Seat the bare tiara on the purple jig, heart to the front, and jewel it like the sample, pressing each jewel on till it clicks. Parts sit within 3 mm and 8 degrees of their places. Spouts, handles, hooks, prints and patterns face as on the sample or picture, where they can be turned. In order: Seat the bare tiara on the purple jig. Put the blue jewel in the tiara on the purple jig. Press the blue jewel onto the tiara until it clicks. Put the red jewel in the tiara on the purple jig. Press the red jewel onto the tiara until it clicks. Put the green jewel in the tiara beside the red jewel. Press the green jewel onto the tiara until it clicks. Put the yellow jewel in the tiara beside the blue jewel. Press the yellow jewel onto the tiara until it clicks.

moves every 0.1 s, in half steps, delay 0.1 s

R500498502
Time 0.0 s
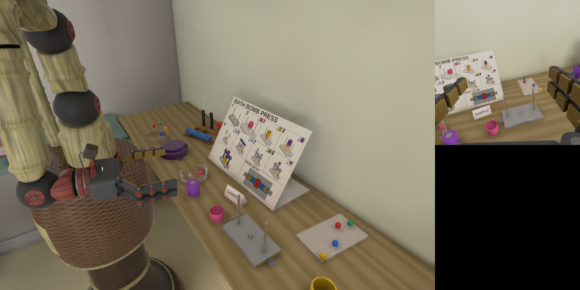C530 R464594384594507534533510406132e393489391

B499498500
B497493500
B493487500
B489480500
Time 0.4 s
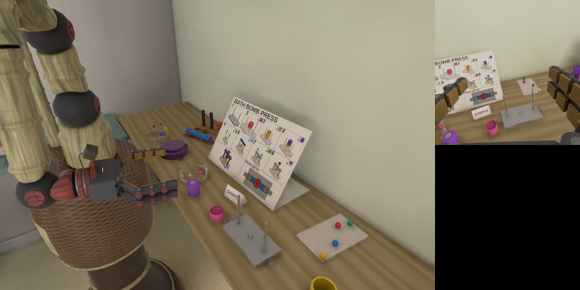C530 R464594382594507534533510406132e394489388

R500498498 B485473500
B483467500
B481463501
B479460501
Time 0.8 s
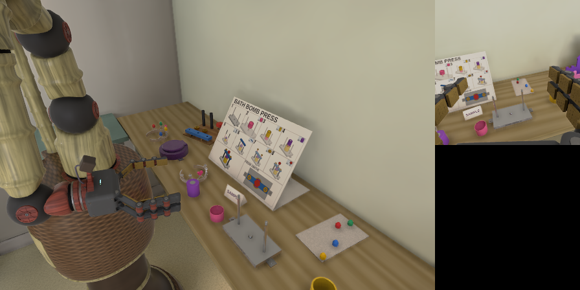C530 R467594370594507534533510406132e397489379

B477458501
B476456500
B477456500
B478457500
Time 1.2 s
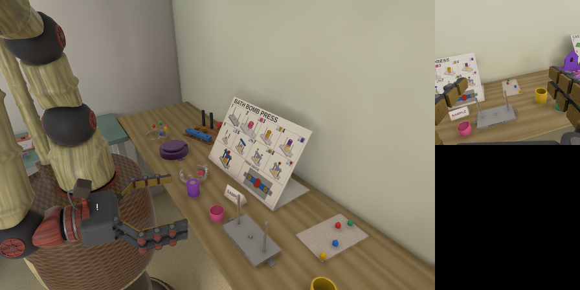C530 R474594349594507534534510406132e403489356

B479460500
B480464500
B483469501
B487475501
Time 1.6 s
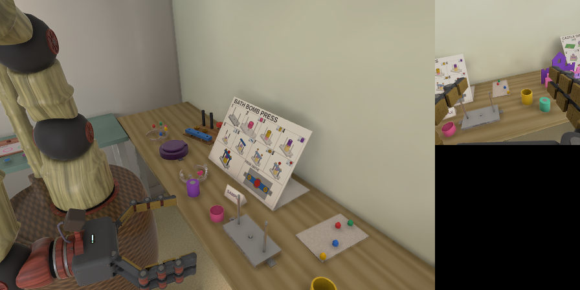C530 R478594334594507534534510406132e407489343

B490481500
B493487500
hold
hold
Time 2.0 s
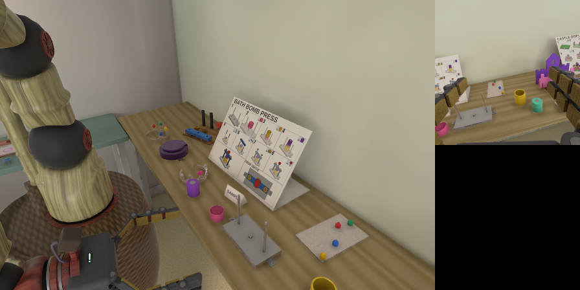C530 R480594327594507535534510406132e409489334

hold
hold
hold
hold
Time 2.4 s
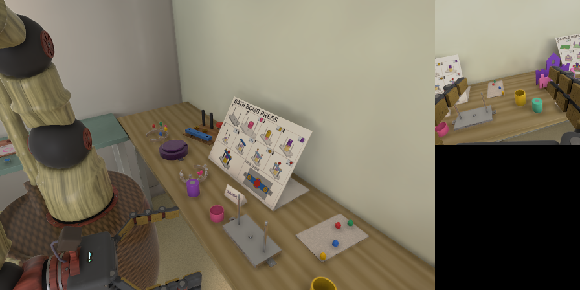C530 R480594327594507535534510406132e409489334

hold
hold
hold
R503500514494496505460
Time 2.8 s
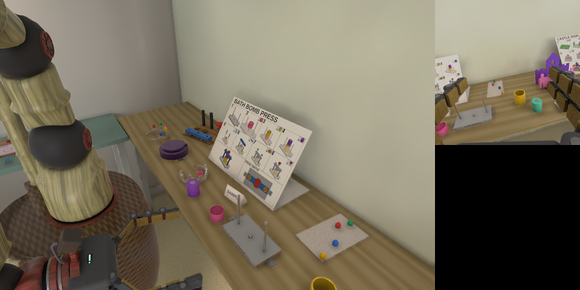C530 R480594327594507535534510406132e410489334

R510504527487490509460
R516506543477484514460
R519508553473480516500
R519508557469480517460
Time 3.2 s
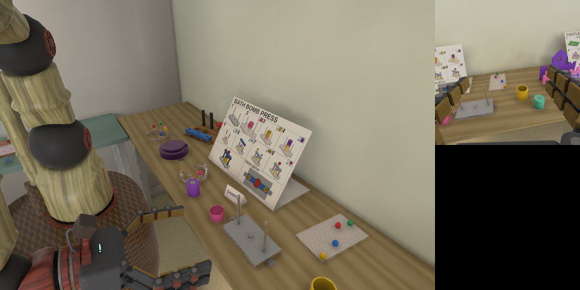C530 R482595333590517540541503409124e411486338

R519508557469478515460
R517508555467478515460
R516508551469478515460
R515508553469476513460
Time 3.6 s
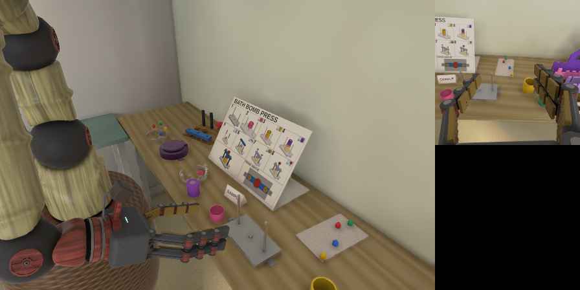C530 R486598345579538548556487418084e414478355

R513508553469476511460
R510508551467476509460
R510508551468476507461
R509508553468474507500
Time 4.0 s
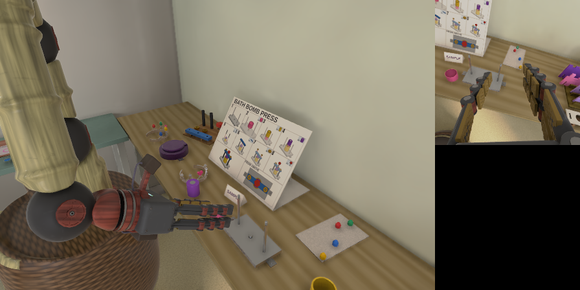C530 R489600354569552550568476431052e414475364

R510508551468474505500
R508508551468474505500
R507508554470474503500
R505508554470474501500
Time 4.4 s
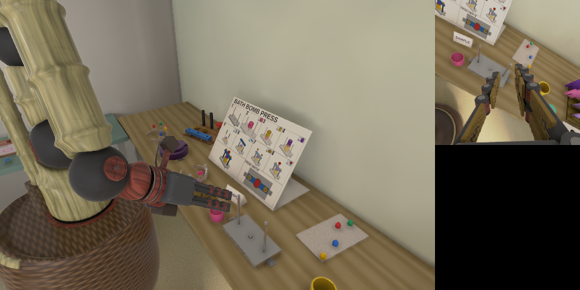C530 R491602364557566549580466451026e412472375

R505508552470472501500
R503508552470472501500
R503508552472472498500
R501510554472472496500
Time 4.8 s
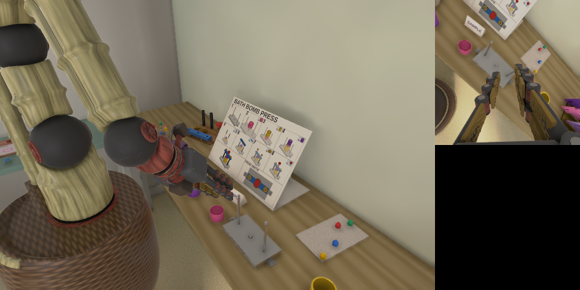C530 R493605375548576544588459476026e408470382

R501510554472472496500
R499510554473470494500
R497508554475470494500
R495510553475470494500
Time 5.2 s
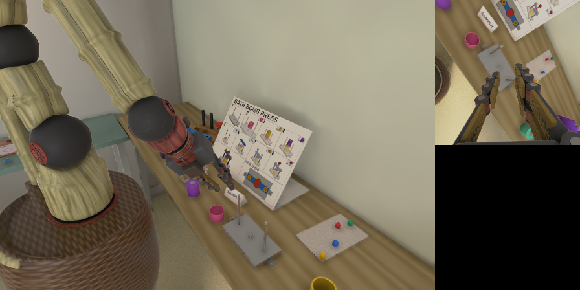C530 R493608388541583537588454506026e402470388

R495510553473470492500
R493512555475470490500
R491512555477468490500
R489512555477468490500
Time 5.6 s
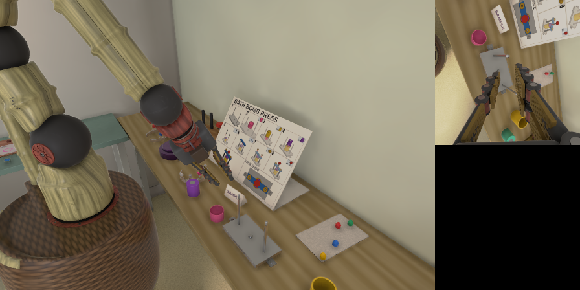C530 R492611397539587530583453530026e399470389

R489510553477468490500
R487512553479468490500
R485512554479468490500
R483512554479468488500
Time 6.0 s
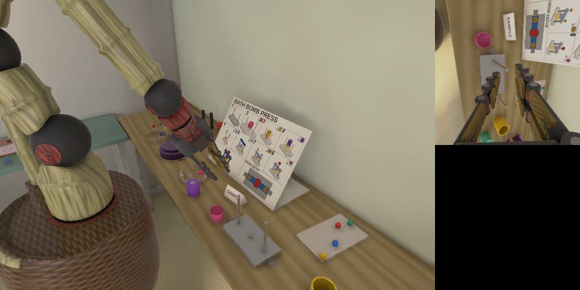C530 R490614410539589524568455558026e398471389

R481512554481468488500
R478512552483466487500
R478510552483466485500
R476512552483466485500
